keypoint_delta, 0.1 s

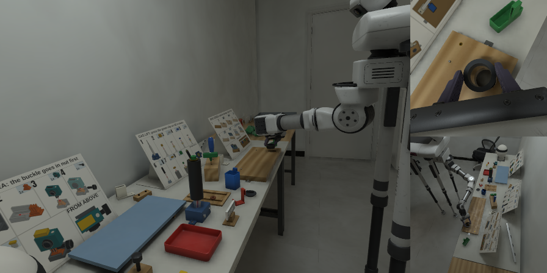R 382 442 1573, -17 77 62, 96 0 27, 60. Base. Camera 517, -2 23 97, 100 7 0

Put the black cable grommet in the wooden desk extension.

R503504498508500503490500498 B500500500
